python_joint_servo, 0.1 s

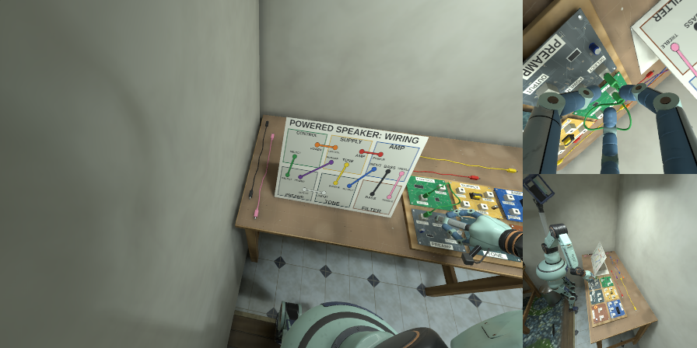R joints 54 41 116 77 45 -151, 388 -284 104, 57 30 -76, 68 35 64, 26, tips 0 -21 147, 19 11 146, -18 11 146. Torso joints 316. Base. Camera 36 224 754, 53 11 -84, 20 -98 0
arm.servo_j([0.947, 0.717, 2.032, 1.348, 0.779, -2.628])
arm.gripper.move(0.026)
arm.move_thumb(0.000, -0.021, 0.147)
arm.move_index(0.019, 0.011, 0.146)
arm.move_middle(-0.018, 0.011, 0.146)
torso.move(0.316)
base.move(0.000, 0.000, 0.000)

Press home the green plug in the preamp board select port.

arm.servo_j([0.910, 0.761, 2.018, 1.411, 0.760, -2.669])
arm.move_thumb(0.000, -0.022, 0.147)
arm.move_index(0.019, 0.012, 0.147)
arm.move_middle(-0.019, 0.011, 0.146)
